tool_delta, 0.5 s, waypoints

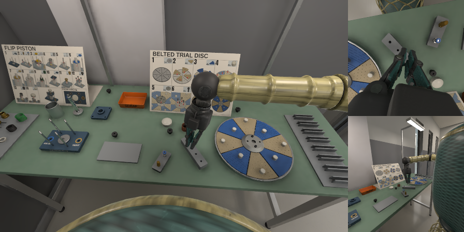R 70 514 351, -11 98 -19, -86 0 50, 8. Base. Head 17 47. Camera 601, 0 73 69, 100 0 0

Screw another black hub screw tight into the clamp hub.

R402354465510501456492 B500500500 E500500
